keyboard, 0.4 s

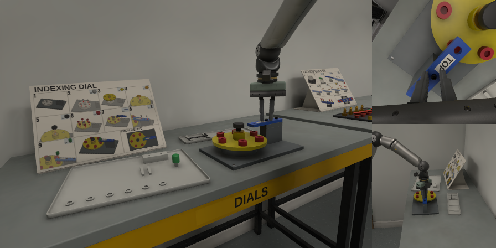R 275 151 716, 0 100 0, -95 0 30, 18. Camera 260, -1 22 98, 100 6 0

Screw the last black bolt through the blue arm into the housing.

> w1 q1
